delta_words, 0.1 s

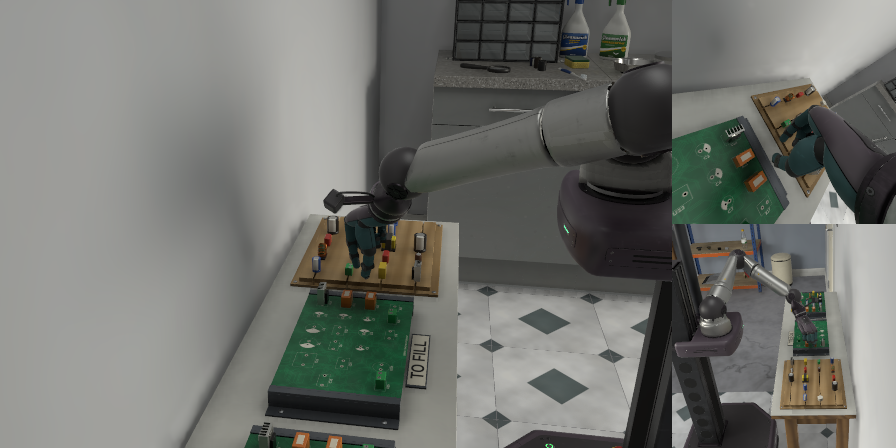R 40 526 1045, -1 100 4, -39 -4 92, 10, tips 15 29 125, 15 65 126, 6 43 74, -10 40 66, -22 39 59. Base. Camera 586, 0 39 92, 100 1 0

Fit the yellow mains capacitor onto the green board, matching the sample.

R right 10 away 18 ccw 12 open 1t500499500i500500500m500500500r500500500l501500499
